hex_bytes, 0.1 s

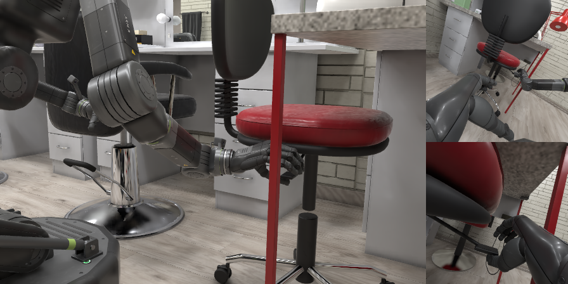R 184 240 907, 84 54 -3, 49 -79 -37, 39, tips 16 21 124, 21 75 125, 4 75 125, -12 75 122, -27 77 109. L -314 176 1239, 31 40 -87, -95 19 -25, 96, tips 15 12 123, 21 -106 124, 4 -106 125, -13 -107 122, -28 -104 102. Camera 701, 0 18 98, 100 -1 0

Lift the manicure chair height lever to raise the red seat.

7EE7BD7D98008008006887FC79E7FB8008478008008478008008498008008427FA800800800800800800000800800800800800800800800800800800800800800800
